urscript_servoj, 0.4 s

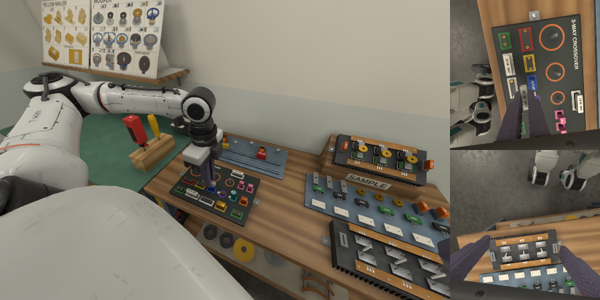R joints 125 47 -99 109 -62 98 -118, 392 -202 234, 0 0 -100, 0 100 0, 128. L joints 111 75 -108 131 95 -88 -18, 334 299 82, 1 0 -100, 96 29 1, 11. Torso joints 352. Base. Head 41 40. Camera 134 56 472, 58 50 -64, 66 -75 0
servoj([2.1764, 0.8247, -1.7339, 1.9060, -1.0904, 1.7062, -2.0581]) # right
rq_move(0) # right
servoj([1.9331, 1.3051, -1.8775, 2.2943, 1.6566, -1.5373, -0.3078]) # left
rq_move(234) # left
set_torso([0.352])
set_base([0.000, 0.000, 0.0000])
set_head([0.7171, 0.6969])

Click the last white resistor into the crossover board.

servoj([2.1781, 0.8243, -1.7330, 1.9060, -1.0899, 1.7071, -2.0577]) # right
servoj([1.8431, 1.3329, -1.9394, 2.3874, 1.5372, -1.4520, -0.2363]) # left
rq_move(255) # left
set_base([0.000, 0.000, -0.0003])
